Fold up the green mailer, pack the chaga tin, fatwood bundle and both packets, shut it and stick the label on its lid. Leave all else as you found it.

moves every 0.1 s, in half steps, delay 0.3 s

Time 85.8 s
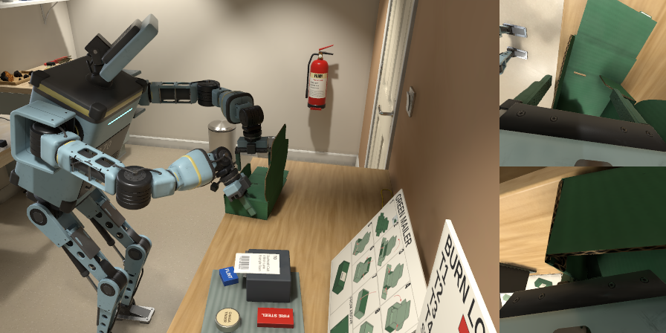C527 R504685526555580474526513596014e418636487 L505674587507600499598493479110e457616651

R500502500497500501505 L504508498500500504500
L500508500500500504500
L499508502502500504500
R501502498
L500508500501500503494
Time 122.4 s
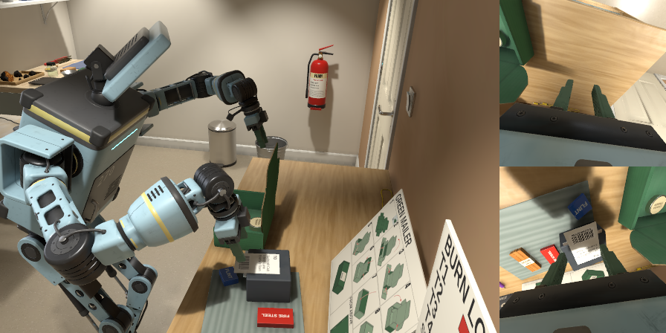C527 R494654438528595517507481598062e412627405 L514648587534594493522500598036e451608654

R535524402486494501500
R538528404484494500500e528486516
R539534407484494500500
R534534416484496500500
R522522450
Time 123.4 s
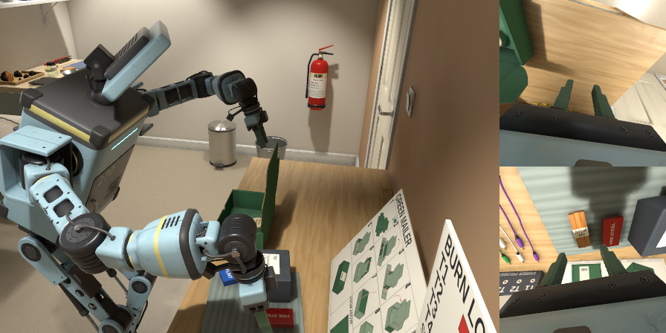C527 R506664395525597501497500600062e418624409 L514648587534594493522500598036e451608654

hold
R503500499
hold
hold
hold
R500536500500502500500
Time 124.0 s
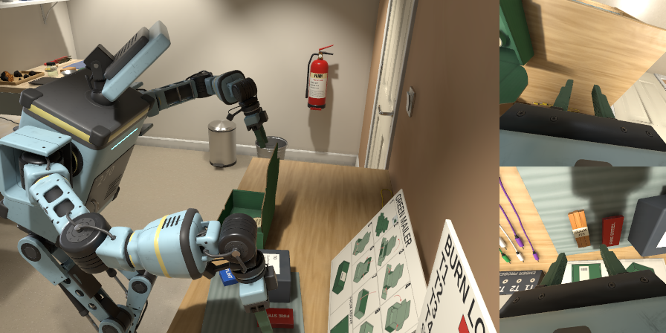C527 R507664395526597501498500600062e418624409 L514648587534594493522500598036e451608654

R503574499
R501588498500502500500
R500580500
R500560500
R500536500
R500518500
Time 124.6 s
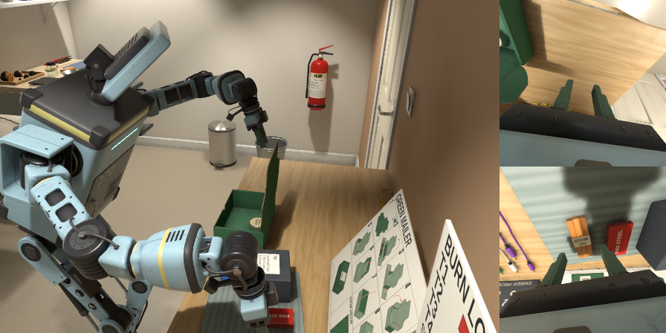C527 R507677395526597500499500600062e418630410 L514648587534594493522500598036e451608654

hold
hold
R500500500500500500460
R500500500500500500460
R500500500500500500460
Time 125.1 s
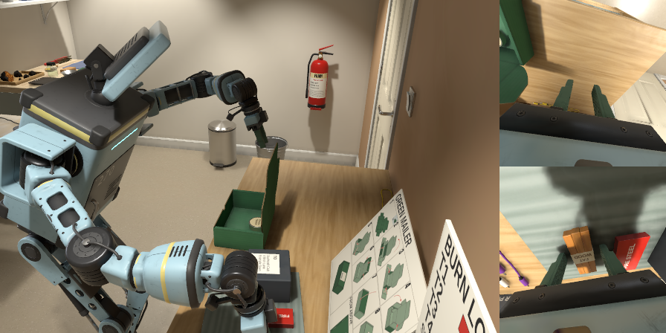C527 R507687395526597500499500600062e418634411 L514648587534594493522500598036e451608654

R500500500500500500460
hold
hold
hold
hold
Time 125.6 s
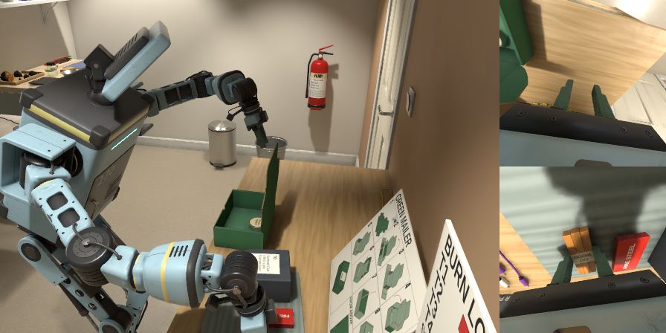C527 R507687395526597500499500600037e418634411 L514648587534594493522500598036e451608654

hold
hold
R498500499
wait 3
R487464523510502499500e479488481
R472432549521506496500e461484464
R458432570536510493500e443494458
R450446589550512489500
R447454594554512489500
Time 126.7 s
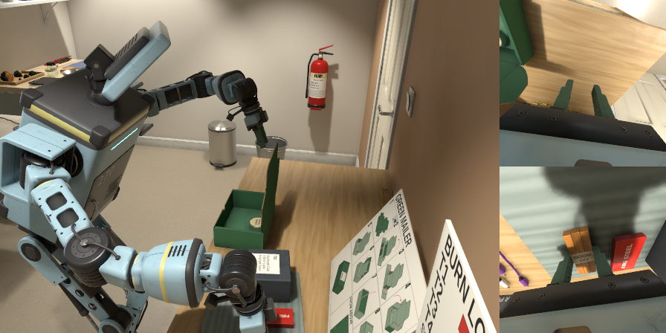C527 R506684397526596503500497600037e416633409 L514648587534594493522500598036e451608654

R446456596552512493500
R446454596550510494500
R447454594545510493500
R450458596540510495500
R455464599534508496500e455492486
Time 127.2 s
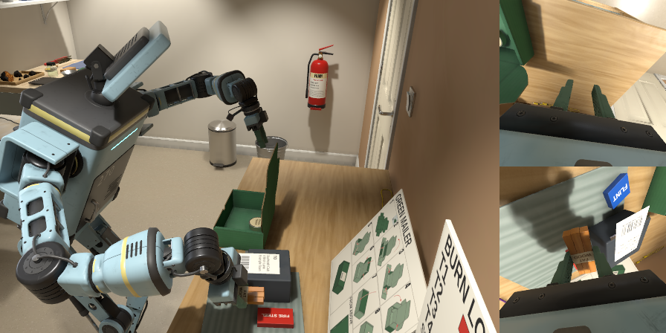C527 R493669420537585537509457590037e397635399 L514648587534594493522500598036e451608654

R468474604526506499500
R484484608519506499500
R505500609513504501500
R519512605506504501500
R528518601498502503500
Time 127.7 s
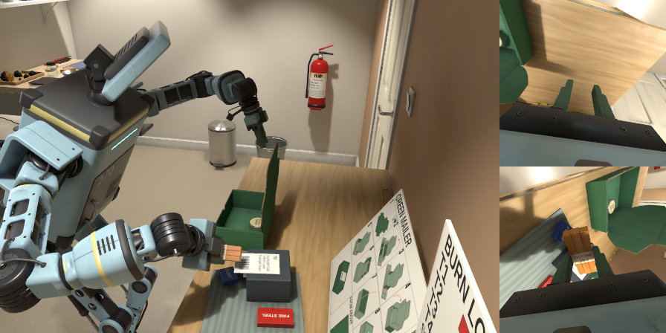C527 R481659447544568559514430570037e384635394 L514648587534594493522500598036e451608654

R530522600492502507500
R532524597483500509500
R532526594475500507500
R532526594470500508500e603492570
R530526593465498510500
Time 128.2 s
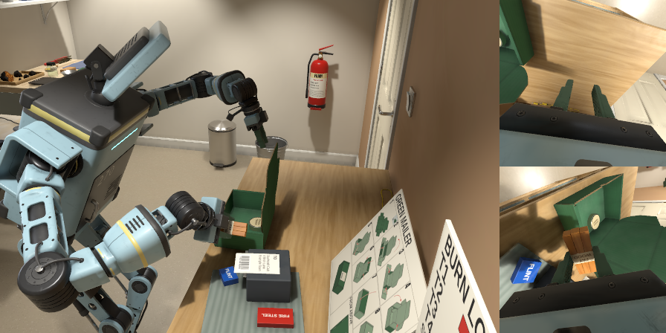C527 R486662476544567559518429568037e399642402 L514648587534594493522500598036e451608654

R529526590459498511500
R528526592455498511500
R528518592452496512500
R525510590449496512500
R518504589455496511500
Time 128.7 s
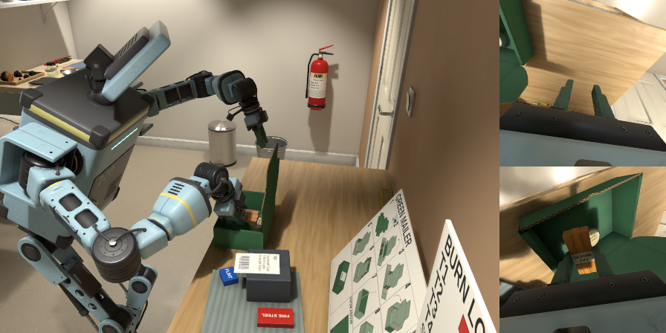C527 R495670502536586536523454586037e428640424 L514648587534594493522500598036e451608654

R513506583463496509500e540458636
R505544551479498504500e515494582
R503580520e498532531
R501576503
R500548500
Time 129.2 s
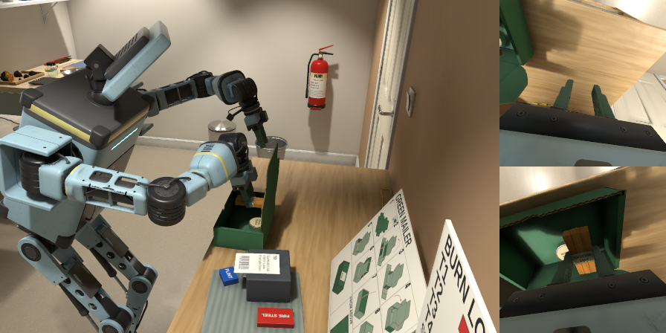C527 R501673526525597497522497597037e447629463 L514648587534594493522500598036e452608654

R498522499500500500500
hold
hold
R500502500
R500502500500500500510
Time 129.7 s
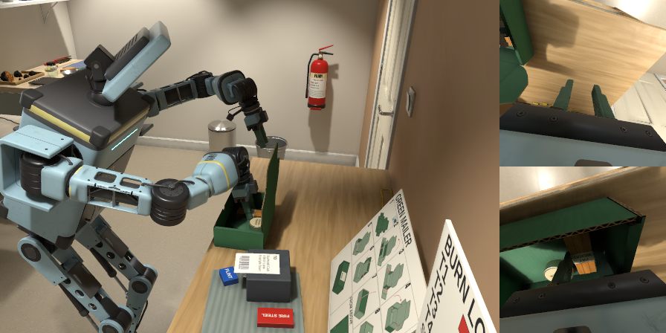C527 R501688529525597494522500598037e446635467 L514648587534594493522500598036e451608654

R500502500500500500509
hold
hold
R500494500502500501526
R500456500
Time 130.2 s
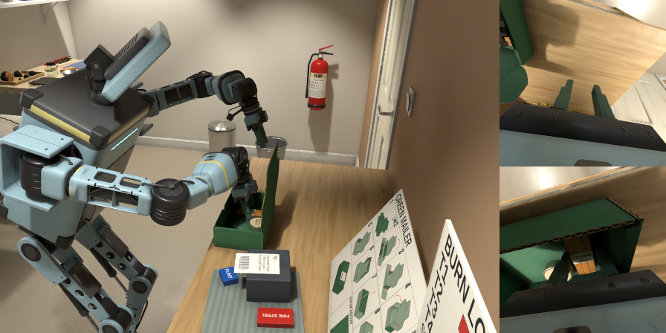C527 R501688529526596494522500598046e446635467 L514648587534594493522500598036e451608654

R499416495
R491412472498496499500e504454465
R482432443499492497500e497464436
R475458419499486497500
R468482406499482497500
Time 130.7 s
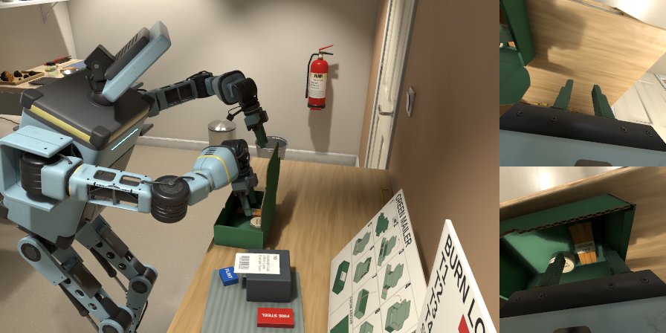C527 R501679528525597495522500598072e447631466 L514648587534594493522500598036e451608654

R469496402500480496500
R469496402500480496500
R467496401499480497500e446498398
R466496402499480497500e440494404
R468496403499480497500e432496409
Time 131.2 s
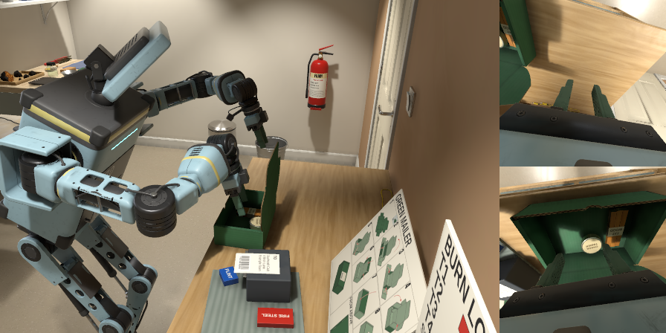C527 R494668507529596498508499600072e441628441 L514648587534594493522500598036e451608654

R469496402499480497500e425498414
R468494403502480497500e418496419
R468496403502480497500e413494427
R469494402500480496500
R469496404500480496500
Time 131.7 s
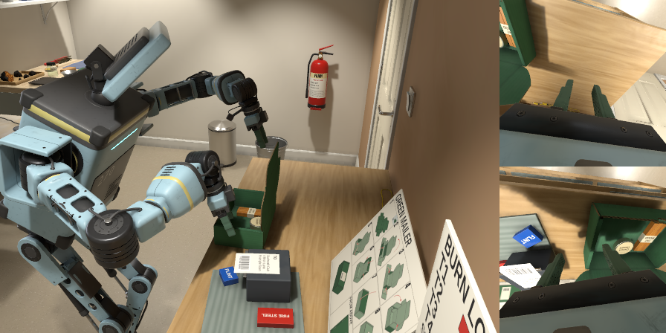C527 R485667479533594504489500599072e424627415 L514648587534594493522500598036e451608654

R470502407499480497500
R476504417499482497500
R488504449499490497500
hold
hold
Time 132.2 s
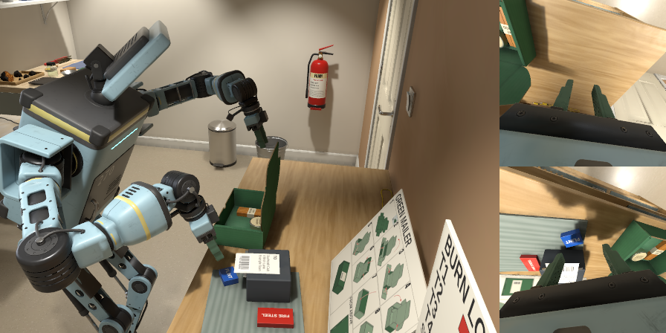C527 R476666453535593512469500595072e399625397 L514648587534594493522500598036e451608654

R500500500
R502506501
R515532506500502500500
R528560511
R535572515500502500500e531524515
